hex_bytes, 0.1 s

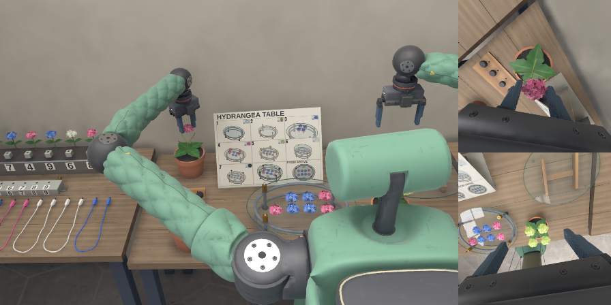R 478 786 1183, 0 100 0, 100 0 -1, 110. L -232 940 1464, 0 100 0, 77 0 64, 47. Camera 1168, -4 59 81, 100 7 0

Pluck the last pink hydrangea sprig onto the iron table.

7FD8027FE8008007FF0006D88368208008007FF98C
